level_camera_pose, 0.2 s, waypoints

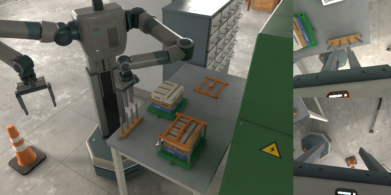R -581 787 968, 0 100 0, -90 0 -43, 128. L -141 883 1105, 0 100 0, -61 0 -80, 34. Base. Camera 1070, -3 61 79, 100 4 0
R355697492500600500410500457128 L465721526500600500439500420034 B500500500

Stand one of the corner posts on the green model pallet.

B497488526
